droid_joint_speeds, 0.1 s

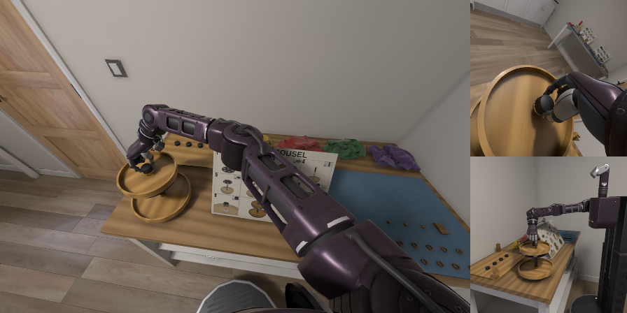R joints 85 -5 -84 47 107 -63 -44, 549 174 217, 0 0 -100, 0 100 0, 13, tips 2 23 104, 19 59 105, 5 37 58, -8 35 52, -18 33 47. Torso joints 748. Base. Head -16 46. Camera 129 -23 630, 67 -19 -72, -28 -96 0

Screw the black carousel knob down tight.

[0.00, 0.00, 0.00, 0.00, 0.00, 0.00, 0.00, 1.00, 0.000, 0.000, 0.000, 0.000, 0.000, 0.000, 0.000, 0.000, 0.000, 0.000, 0.000, 0.000, 0.000, 0.000, 0.000, 0.000, 0.000, 0.000, 0.00, 0.00, 0.00]
